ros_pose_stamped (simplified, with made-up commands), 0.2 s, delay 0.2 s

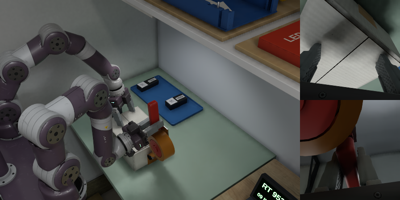R 448 -187 261, 98 -13 16, 14 99 -2, 26. L 477 50 119, 9 -21 -97, 93 37 0, 94. Base. Camera -114 -816 1027, 51 60 -62, 74 -67 -4
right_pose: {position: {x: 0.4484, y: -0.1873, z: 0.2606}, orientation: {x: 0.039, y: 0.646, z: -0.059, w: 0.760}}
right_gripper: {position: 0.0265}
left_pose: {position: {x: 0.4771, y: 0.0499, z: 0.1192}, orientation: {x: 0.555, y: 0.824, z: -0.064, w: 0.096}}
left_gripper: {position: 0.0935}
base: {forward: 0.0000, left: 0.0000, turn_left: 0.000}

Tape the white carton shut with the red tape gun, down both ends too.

right_pose: {position: {x: 0.4501, y: -0.1758, z: 0.2606}, orientation: {x: 0.043, y: 0.646, z: -0.051, w: 0.761}}
right_gripper: {position: 0.0163}
left_pose: {position: {x: 0.4746, y: 0.0500, z: 0.1127}, orientation: {x: 0.556, y: 0.823, z: -0.066, w: 0.094}}
left_gripper: {position: 0.0940}
